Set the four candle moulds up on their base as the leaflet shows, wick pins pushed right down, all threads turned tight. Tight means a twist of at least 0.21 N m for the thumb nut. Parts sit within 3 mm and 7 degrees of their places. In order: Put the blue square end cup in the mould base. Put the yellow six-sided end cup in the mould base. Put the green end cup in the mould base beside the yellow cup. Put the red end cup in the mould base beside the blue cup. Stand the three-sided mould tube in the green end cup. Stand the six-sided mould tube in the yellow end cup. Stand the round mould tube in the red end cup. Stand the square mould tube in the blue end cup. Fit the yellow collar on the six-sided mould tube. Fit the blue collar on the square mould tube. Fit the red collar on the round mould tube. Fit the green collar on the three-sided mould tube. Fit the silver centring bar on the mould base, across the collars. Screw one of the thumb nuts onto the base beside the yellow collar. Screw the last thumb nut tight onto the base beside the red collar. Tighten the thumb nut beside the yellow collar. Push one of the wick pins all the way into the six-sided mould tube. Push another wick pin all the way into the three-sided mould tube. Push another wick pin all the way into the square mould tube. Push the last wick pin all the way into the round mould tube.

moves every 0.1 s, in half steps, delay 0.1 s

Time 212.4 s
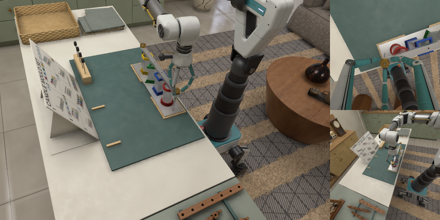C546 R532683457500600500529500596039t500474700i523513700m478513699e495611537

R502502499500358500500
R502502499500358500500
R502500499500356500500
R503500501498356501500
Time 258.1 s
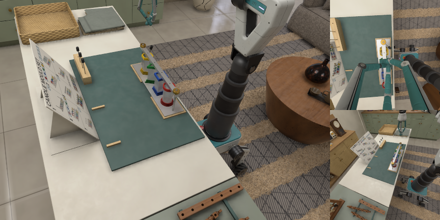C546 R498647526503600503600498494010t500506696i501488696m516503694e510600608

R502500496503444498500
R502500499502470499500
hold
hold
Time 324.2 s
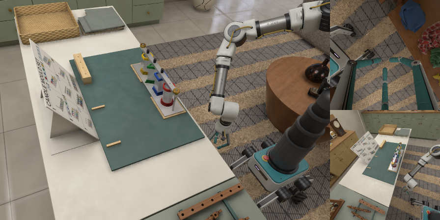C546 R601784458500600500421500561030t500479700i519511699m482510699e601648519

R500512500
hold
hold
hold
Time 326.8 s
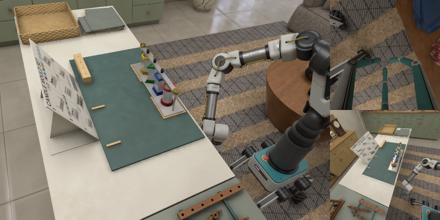C546 R602826459502600501416501554030t500479700i519511699m482510699e598692522

R502558499e486560512
R502558499e485560510
R503558501e486560512
R503556501e486560512
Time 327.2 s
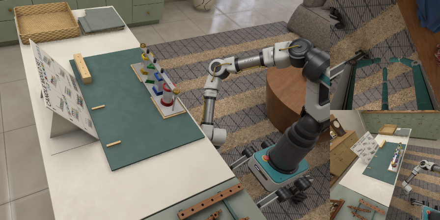C546 R602835459502600501416501554030t500479700i519511699m482510699e596703523

R503556501e486560512
R500554500e484560513
R502556499e484562513
R500558500e486564512
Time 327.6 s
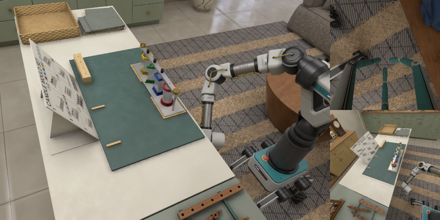C546 R602844459502600501416501554030t500479700i519511699m482510699e594713524

R500558500e486564512
R500556500e487562513
R501554497e487562513
R502554499e487562513
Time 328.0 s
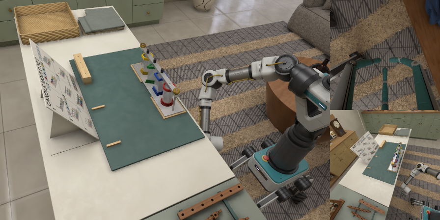C546 R602853459502600501416501554030t500479700i519511699m482510699e592724526

R499556498e489564512
R497554499e490562514
R497552499e490562514
R496548498499500503500e491560515
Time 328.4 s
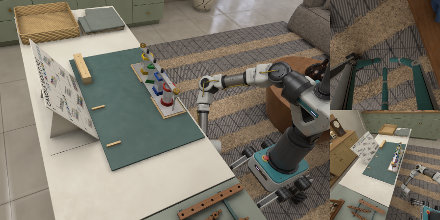C546 R602862459502600501416501554030t500479700i519511699m482510699e590734527

R496542498e489558517
R496532498e494548516
R496522498e498534516
R496512498498500501500e502520511
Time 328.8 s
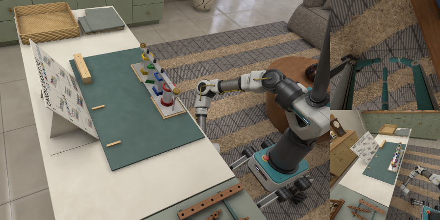C546 R601868459501600501416500554030t500479700i519511699m482510699e589744529

R499506498
R500504500
hold
hold
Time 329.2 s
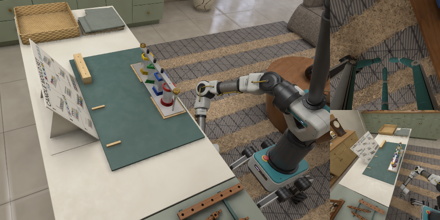C546 R600869458501600500416501554030t500479700i519511699m482510699e589747531

R496524501501500502500t500501500i499499500m501500500
R490548499t500504499i496497499m504497499
R483574499t500501500i499499500m501500500
R480592499
R477602501m498501501
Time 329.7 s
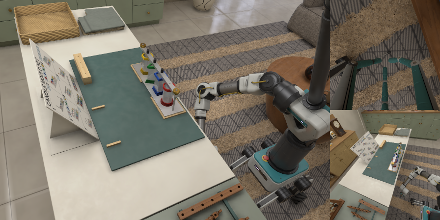C546 R599875458500600500416500554024t500481699i516509699m484509699e590749528

R476608499
R474608500
R476606499
R478596500
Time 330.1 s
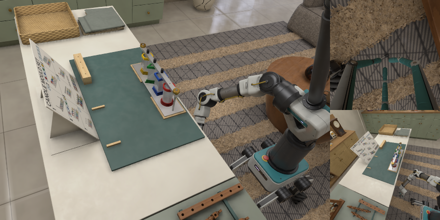C546 R595891458500600501416500554027t500480699i517510699m483510700e593756521

R480578499
R488552501
hold
hold
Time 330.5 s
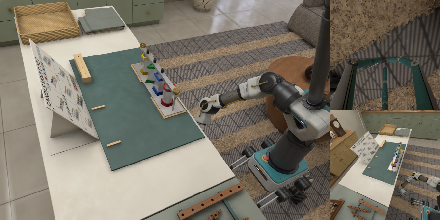C546 R592905458500600501416500554027t500480699i517510699m482510700e596763513

hold
hold
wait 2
R499516498498500501500
R496530498
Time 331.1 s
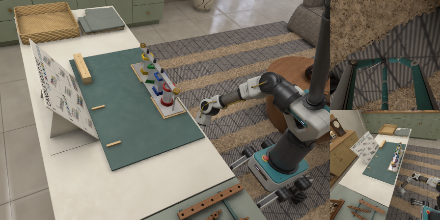C546 R591906458500600500416500554027t500480699i517510699m482510700e596763512

R496542498
R499540498
R500530500
hold
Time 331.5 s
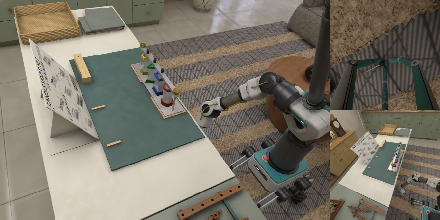C546 R591911458500600500416500554027t500480699i517510699m482510700e598766509

R500508500
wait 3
R501504502
R501502502t500503500i498499500m502499500
Rt500505500i496498500m504498500
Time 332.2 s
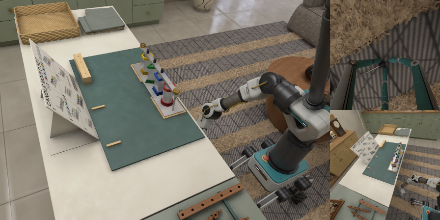C546 R591913458500600500416500554027t500480699i517510699m483510699e599767508

hold
Rt500505500i496498500m504498500
Rt500505500i496498500m504498500
Rt500505500
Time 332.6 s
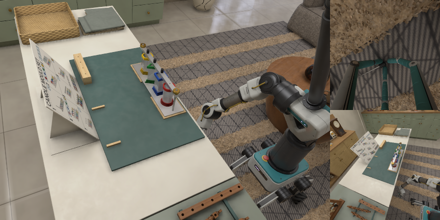C546 R591913458500600500416500554017t500486699i513507699m486508699e599767508

Rt500501500i496498500m499500500
Rt500499500m499500500
Ri496498500
Ri497498500
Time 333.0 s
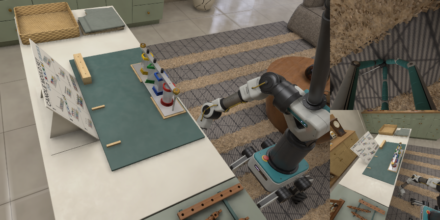C546 R591912458500600500416500554013t500487700i508505699m486508699e599767508

Ri497498500
Ri496498500
Ri496498500
Rt500504498i496498498m505497498
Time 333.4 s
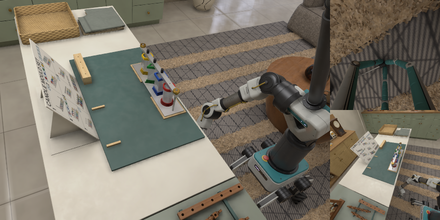C546 R591912458500600500416500554011t500486700i505503699m486508699e599767508

Rt500509497i491495495m511494496
Rt500513495i487492493m516491494
Rt500511496
Rt500506498i493496497m510494497
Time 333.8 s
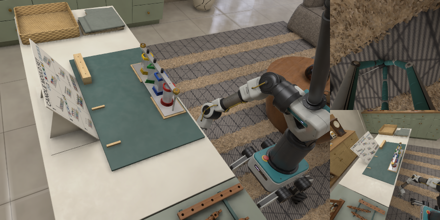C546 R591913458500600500416500554006t500489698i502502698m488507698e599767508

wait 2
R500500500
hold
R500494500
R500488500
R500480500
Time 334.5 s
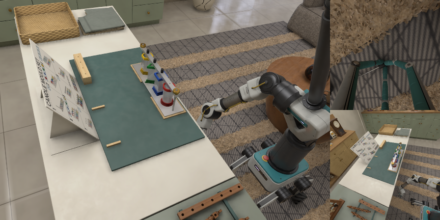C546 R591912458500600500416500554006t500489698i503502698m488508699e599767508

R501476502
R502468499m509492496
R500466500
R500472500
